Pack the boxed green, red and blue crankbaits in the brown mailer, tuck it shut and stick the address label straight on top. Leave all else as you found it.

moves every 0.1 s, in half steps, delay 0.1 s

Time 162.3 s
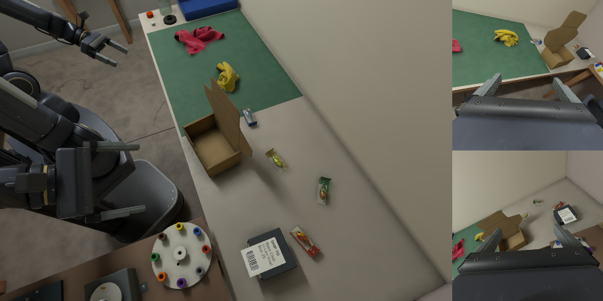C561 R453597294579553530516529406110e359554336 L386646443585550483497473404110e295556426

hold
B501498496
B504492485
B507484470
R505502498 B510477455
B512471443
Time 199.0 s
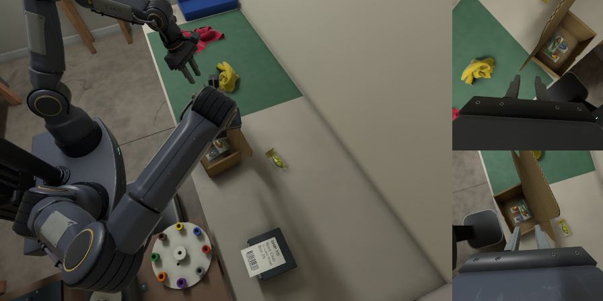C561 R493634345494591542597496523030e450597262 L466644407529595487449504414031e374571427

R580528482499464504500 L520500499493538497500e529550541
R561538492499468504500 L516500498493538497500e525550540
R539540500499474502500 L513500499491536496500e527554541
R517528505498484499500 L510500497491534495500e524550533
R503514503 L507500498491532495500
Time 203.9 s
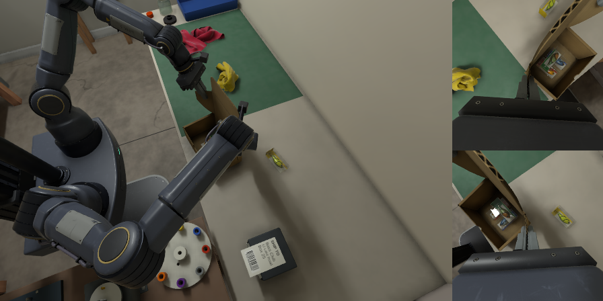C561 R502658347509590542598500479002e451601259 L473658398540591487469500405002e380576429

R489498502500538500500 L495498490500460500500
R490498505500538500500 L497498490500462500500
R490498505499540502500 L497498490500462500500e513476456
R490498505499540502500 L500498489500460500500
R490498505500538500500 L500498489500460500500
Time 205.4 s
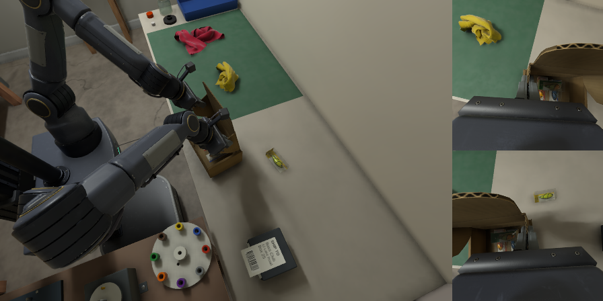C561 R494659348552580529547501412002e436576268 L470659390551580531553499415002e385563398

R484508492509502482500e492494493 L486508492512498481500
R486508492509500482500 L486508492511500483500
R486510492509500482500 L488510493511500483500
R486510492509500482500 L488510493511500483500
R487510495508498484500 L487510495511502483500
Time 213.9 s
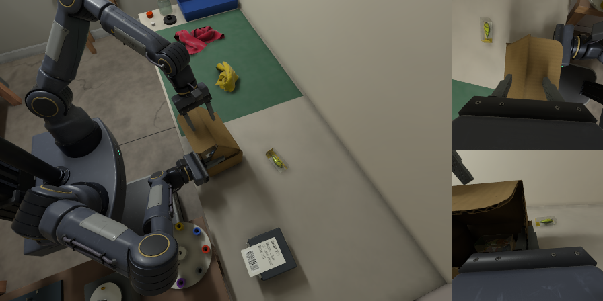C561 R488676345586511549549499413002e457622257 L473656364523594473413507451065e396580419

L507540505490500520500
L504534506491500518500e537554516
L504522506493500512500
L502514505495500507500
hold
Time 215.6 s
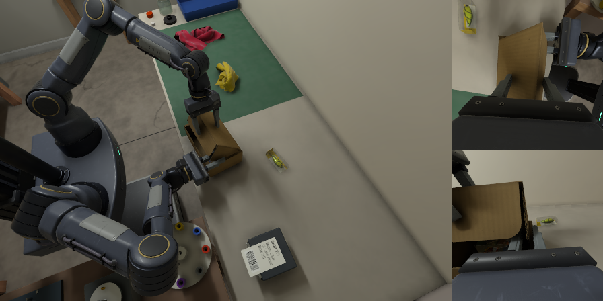C561 R488676345586511550550500413020e457622256 L475664365508593465414488451066e403591421

R477496487
R462492472498500499500 L496502500500500500500
R448490456495502502500 L496502499503500499500
R452488447487504506500e482464476 L494508498505500493500
R468488440477508508500e477436482 L491514496508500486500
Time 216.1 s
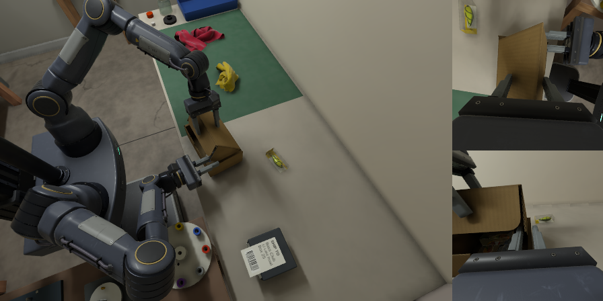C561 R479674338586514548549498413020e454618251 L475664365509594466414490451066e403590421

R489486440470510510500 L486520497513500477500
R502484439468510511500 L484530498518500471500
R510482446464510514540 L484532492519500469504
R517482451464508514540 L484534492518500471500
R524480456464508514540 L483530493512502479500
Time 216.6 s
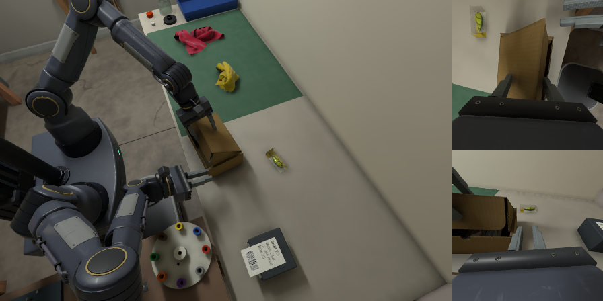C561 R479671322587536534543478413020e442592249 L472670363532592478415518451066e397580417

R527482457463508513540 L480526492504502495500
R530482462463506513540 L481522493496500511500
R534484462463504513540 L483520493486500525500
R535486464464504514540 L487514495481500533500
R535486464463502513500 L491510496479500537500
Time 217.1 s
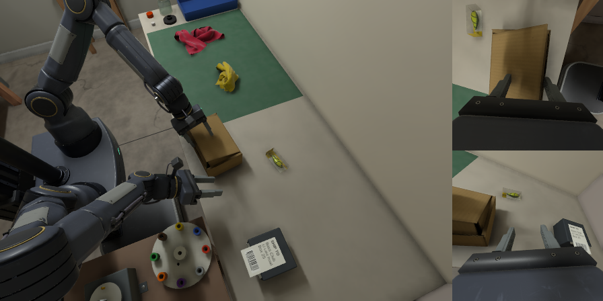C561 R487667311582555514543455422069e427573255 L468676361528593476414513451070e400585420

R531488465463502513500 L493508497481500531500
R528490462463500511500 L494508498486500525500
R527492459463500511500 L496508499489500517500
R526494456461500511500 L498506499
R521496457460498508500 L498504499499500504500
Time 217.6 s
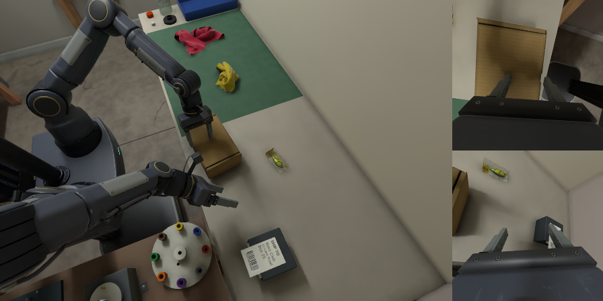C561 R496664301575565493549437440087e423567261 L467678361506593464414487451069e404594424

R516498455460498508500
R512500453462498509500
R507502454461498506500
R503504454461498506500
R503504454461498506500
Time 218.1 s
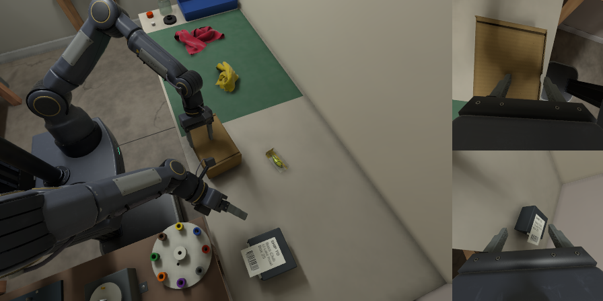C561 R499665289571565471556424467087e427568264 L467678361506593464414486451069e404594424

R502506456461496506500
R503508458462496504500
R503510458462498504500
R505512461462498504500
R506514464463496503500
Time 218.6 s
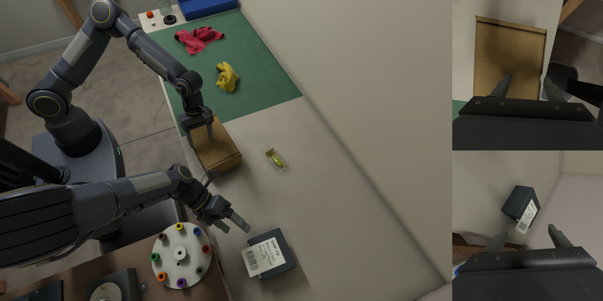C561 R501667277568555451561421496087e433573269 L467678361506593464414486451069e404594424

R509516467463496503500
R508514473465498501500
R508512480471500502500
R505506487482500502500e522524509
R502502494
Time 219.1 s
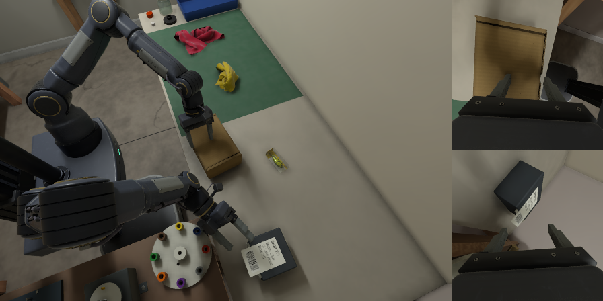C561 R503671269568540438563425521087e442580273 L467678361506593464414486451069e404594424

R498500499498500499500
hold
hold
R498498499
hold
R501500496 L497494501
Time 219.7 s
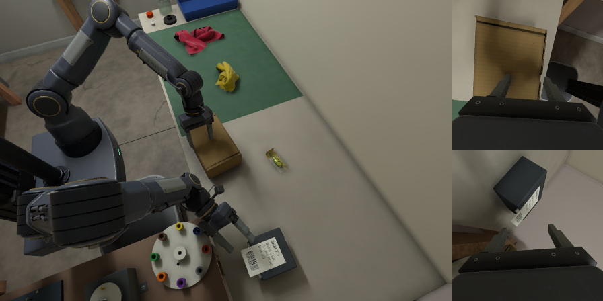C561 R504671269568539438563426523087e442581273 L467678361506593464414486451069e404594424

R507504492 L497482501498498499500
R515508484 L496470505499492497460
R522512476 L493462512498484493460
R525514473 L493464519497476490460
R525514475 L491472524497470486500
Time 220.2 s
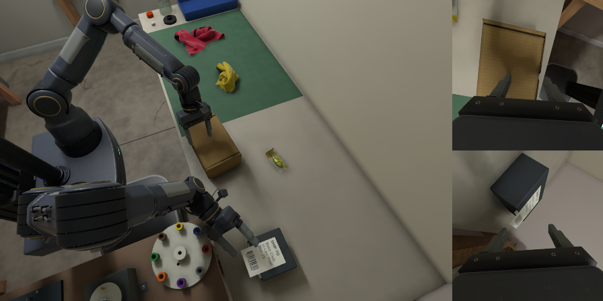C561 R508674265568538437563426523087e444583272 L467672362512592464418489444070e398588425

R520510482 L490482526497466486500
R513506488 L489482528496464483460e450450496
R507502494 L489482528496464483460
R500500496 L488482530498464484471
L488484530497464486500
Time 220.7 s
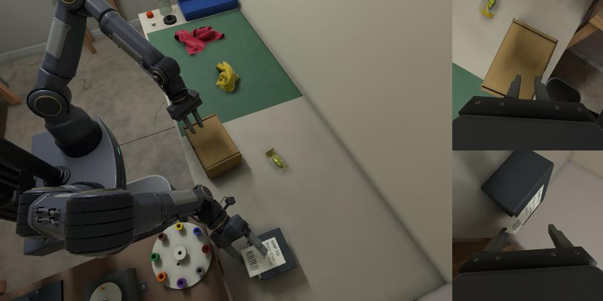C561 R512676261568539438563426523087e445585271 L465667370535588468439496421014e385575424

R498498499 L488482530497466486500
L490484526497470486500
L491488518497476490500
L493492512498486493500
L495496507499494497500
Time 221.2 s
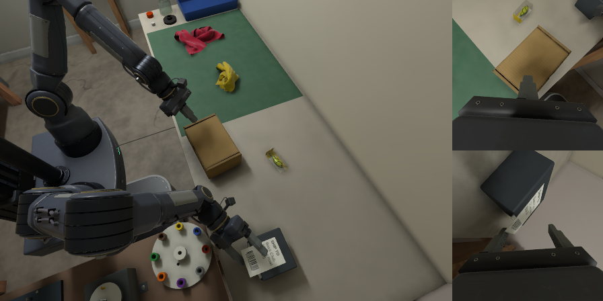C561 R512676261568539438563426523087e445585271 L462664376552582478462500408000e377566416

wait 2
L498498499
R497498501500500500460
R497498501500500500460
R498498499500500500460
hold
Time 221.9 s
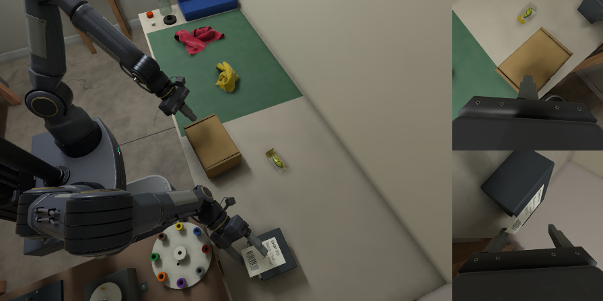C561 R512676261568539438563426523087e445585271 L462663377553582478463499407000e377565416

R498498499
R497498501500500500460
R507496505501498498460
R504500501501500498460
R498498499501500498460
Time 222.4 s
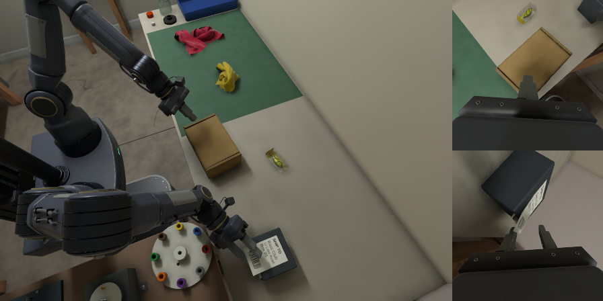C561 R512676261568539438563426523033e445585271 L462663377553582478463499407000e377566416

hold
hold
hold
hold
hold
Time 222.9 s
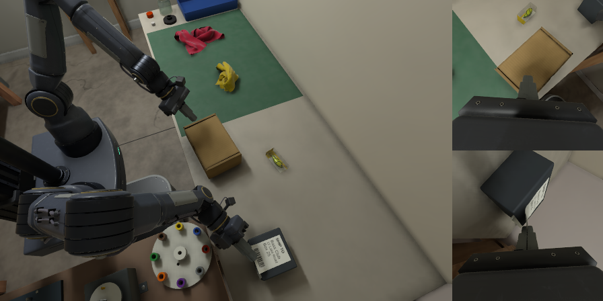C561 R512676261568539438563426523000e445585270 L462663377553582478463499407000e377565416

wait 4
R497498501
hold
hold
R497490501
R497476501
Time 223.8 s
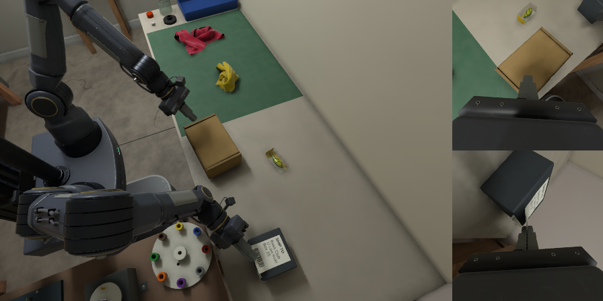C561 R512676261568539438563426523000e445585270 L462663377553582478463499407000e377565416

R497454503500498500500
R496436505500496500500
R495428513500488500500
R494428526501478498500
R488440542503470497500
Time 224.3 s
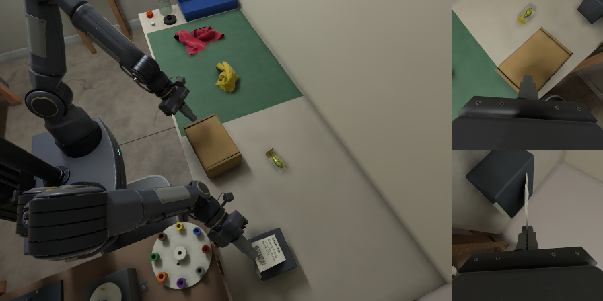C561 R512662263572539443561426527000e434573268 L462663377553582478463499407000e377565416

R482450557503464497500
R478464569503462497500
R476472577503460497500
R474482578503460497500
R473486580503460497500
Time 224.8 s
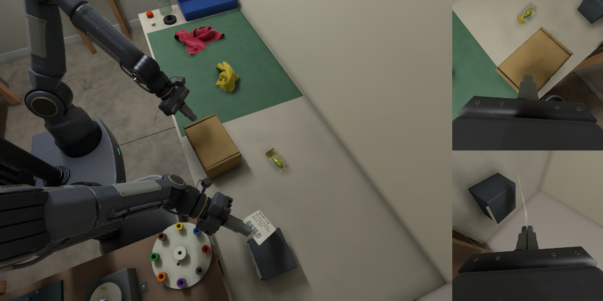C561 R507652280588538471547423543000e422565265 L462663377553582478463499407000e377566416

R472490582503460499500
R472494582503462499500
R472498582503462497500
R472502583503460497500
R472502583503460499500
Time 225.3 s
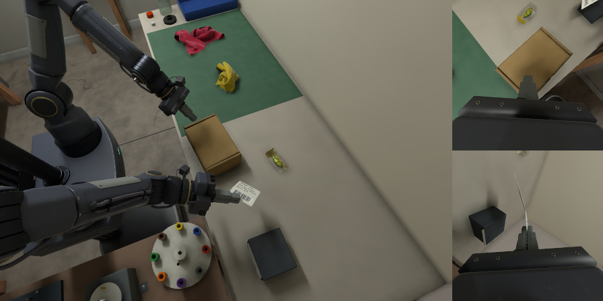C561 R500650302593536505528421555000e420564264 L462663377553582478463499407000e377566416

R471502585503460499500e510510491
R470504583503462499500
R468506582504462500500
R468504582504462500500
R468504582504460500500
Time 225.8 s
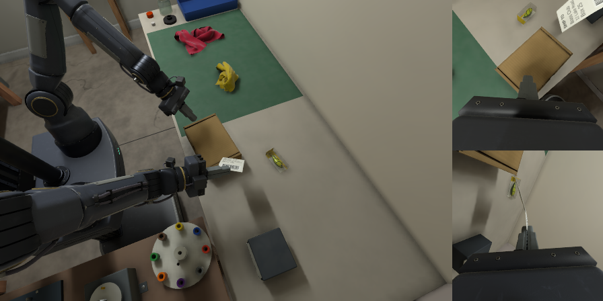C561 R493652325585535539506419559000e423567263 L462663377553582478463499407000e377566416

R468504582503460499500
R465508583502460501500
R466510581504462501500
R465514579504462500500
R469524569504464500500
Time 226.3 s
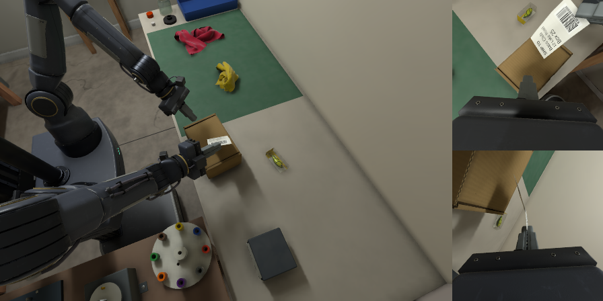C561 R485654347566534568486418555000e432573262 L462663377553582478463499407000e377566416

R474534556504466500500
R485544533504476501500
R494550510502486501500
R500552494
R506548485
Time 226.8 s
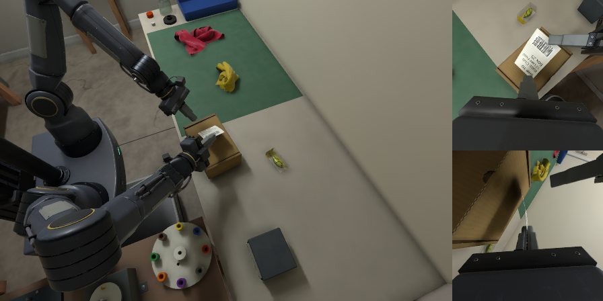C561 R481665357549532581474416548000e444588260 L462663377553582478463499407000e377566416

R505540487
R504530491
R500518494
R499508497
R498502499
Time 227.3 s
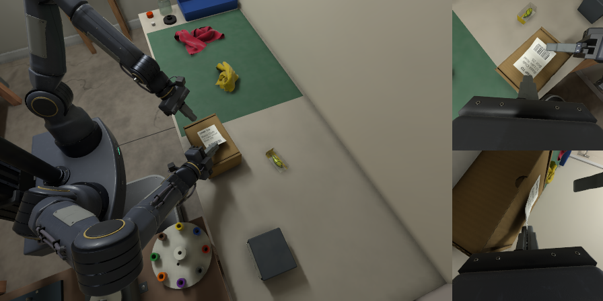C561 R482674355549532581474416548000e448594259 L462663377553582478463499407000e377566416

hold
hold
L508508497
L520520493
L534536490
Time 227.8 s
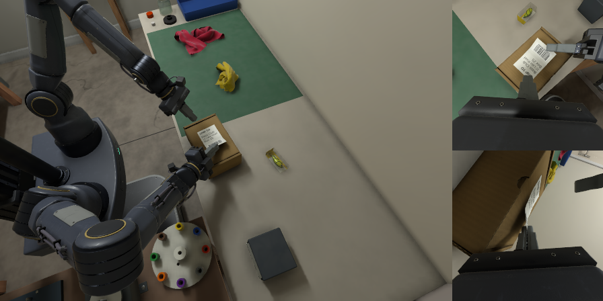C561 R482674355549532581474416548000e448594259 L464665376553582478463500407000e380567415

L541548488
L537552489
L525546491
L510534495501498498500
L501524498
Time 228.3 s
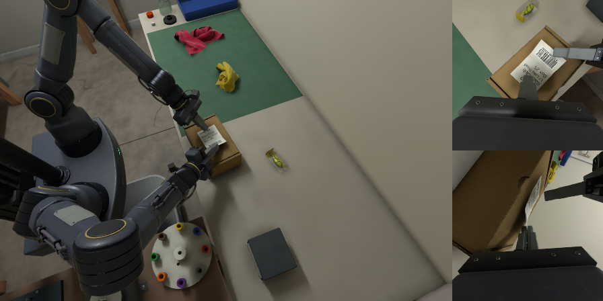C561 R482674354549532581474416548000e447594259 L473677373553582478463499407000e393572409

L498512499
L497506501
R497500501500498500500
hold
hold
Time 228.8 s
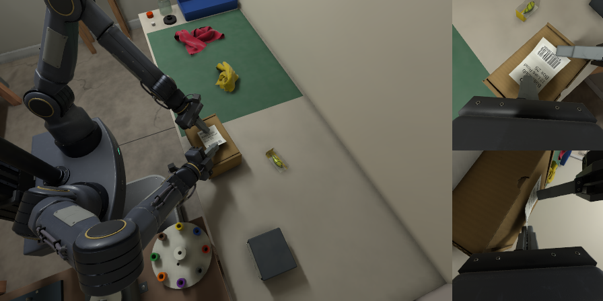C561 R482674354549531581474416548000e448594259 L473679373554581479464500407000e394572407

R497500501500500500514
hold
hold
hold
R497498501499498502500
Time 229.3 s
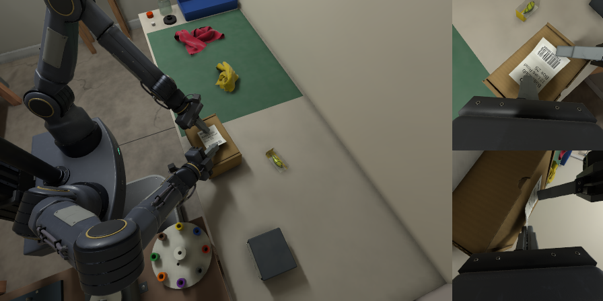C561 R482674354549531581474416548007e448594259 L473679373554581479464500407000e394572407

hold
R496498499
R492496488
R482492474
R475478460 L497500501
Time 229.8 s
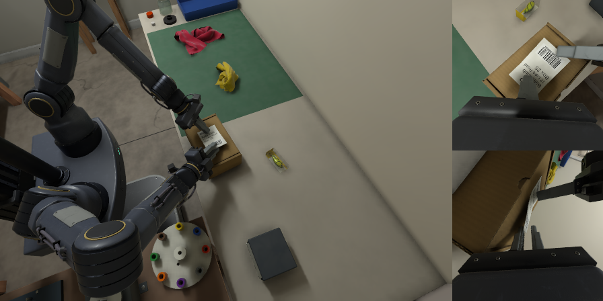C561 R481674353548532581474416548014e446593256 L473679373554581479464500407000e394572407

R470460450500500500540 L498494499
R469432447500500500540 L506488485
R470412452503500499540 L514482469
R472404457503500499540 L519492462
R476410463500500500539 L518506464
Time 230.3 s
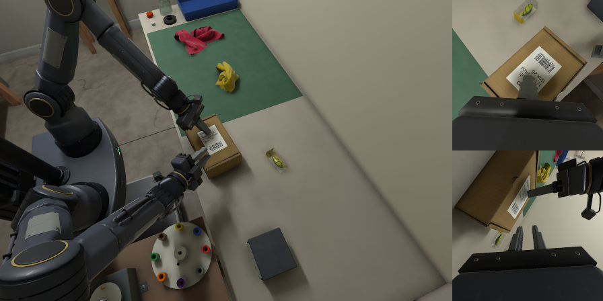C561 R474658340549531582474416548034e425576247 L475677369554582479464500407000e395572405

R483438476 L511514478
R489468489 L503512493
R494488498 L499508502
hold
R499498502
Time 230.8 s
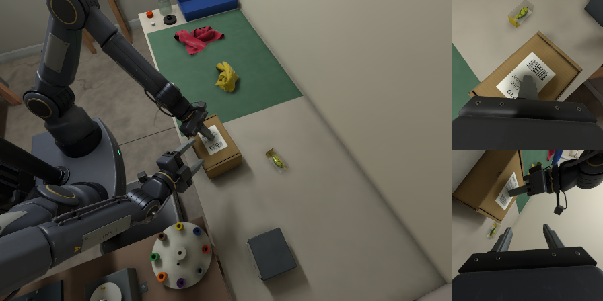C561 R470647335549532581474416548066e413568247 L478679365554582479464500407000e398573401

hold
L496498500
L500492496
L511486477
L520484460e514504475
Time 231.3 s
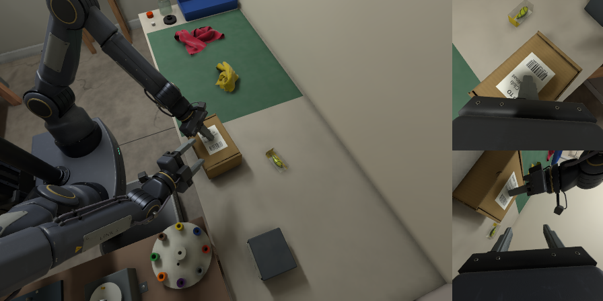C561 R471647335549532581474416548066e413568247 L478678364554582479464500407000e398573400

L520498460e519506469
L513510473e519510473
L505514487e514510482
L500510496e508506490
Le505502498
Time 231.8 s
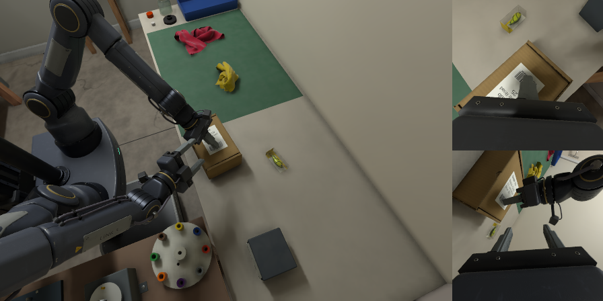C561 R471647335549532581474416548066e413568247 L482679356554582479464500407000e402575394

hold
hold
hold
hold
L495494502
L492480503502500501540
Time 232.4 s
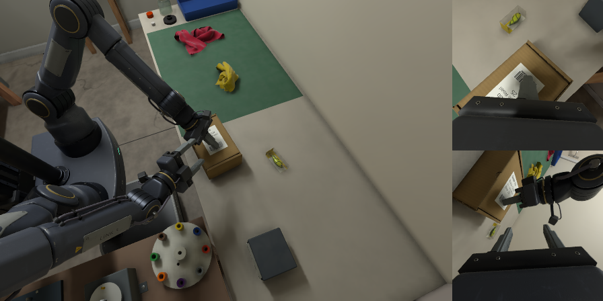C561 R471647335549532581474416548066e413568247 L482679356554582479464500407000e402575394

L484450507500500500540
L475428509500500500540
L462412515500500500540e436464542
L452404518500500500540e424460541
L452406518500500500540e423466539
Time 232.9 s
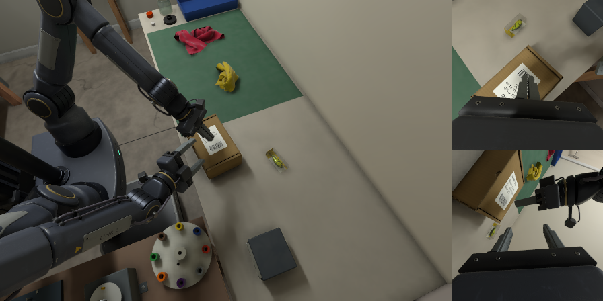C561 R471647335549531582474416548066e413568247 L476662359554582479464500407017e387566404

L457414517500502500540e427472532
L467434513499502502528
L477456508
L488482504
hold
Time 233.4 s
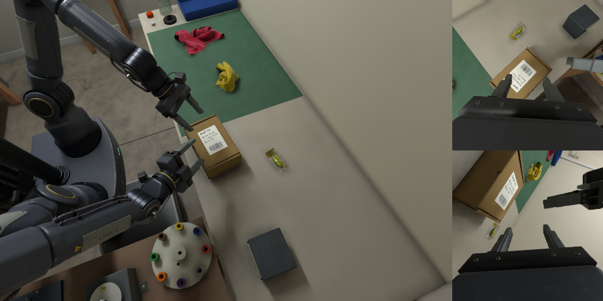C561 R471647335549532581474416548066e413568247 L467645362553582479463500407066e375561409

L498498499
hold
hold
hold
hold
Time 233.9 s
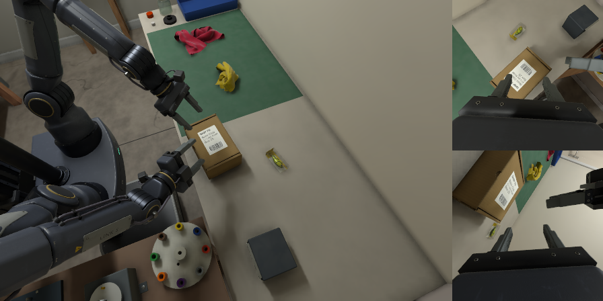C561 R471647335549532581474416548066e413568247 L467645362553582479463500407066e375561409

hold
hold
hold
hold
hold
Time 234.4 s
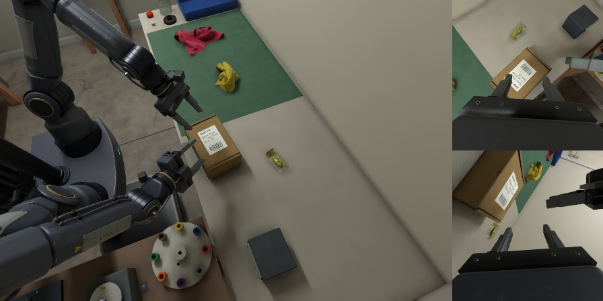C561 R471647335549532581474416548066e413568247 L467645362553582479463500407066e375561409

done
